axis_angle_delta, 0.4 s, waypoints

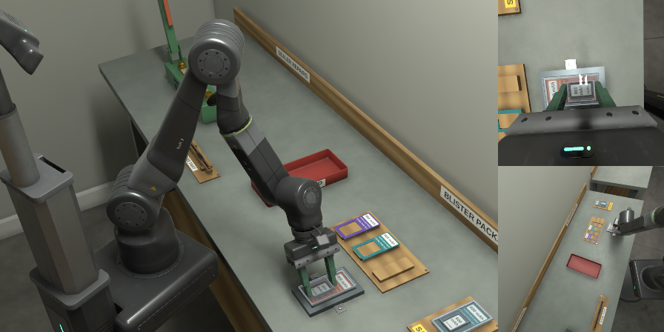R 224 -397 38, -13 -31 -94, -92 38 0, 53. Camera -611 -1081 1202, 55 58 -60, 67 -74 -9

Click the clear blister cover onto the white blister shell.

position: -0.1 0.0 -0.7; rotation: 0.72 0.70 -0.03 0.5; gripper: 5.0
